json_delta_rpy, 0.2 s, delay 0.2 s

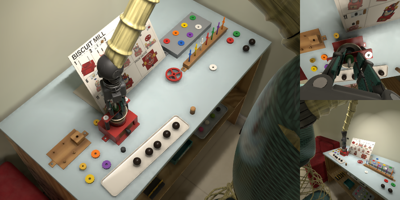R 677 31 950, 0 0 -100, -56 -83 0, 32. Base. Camera 146 552 2062, 33 -46 -83, -81 -58 0

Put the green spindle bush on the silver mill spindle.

{"arm": {"position": {"x": 0.2, "y": 0.2, "z": 10.9}}}
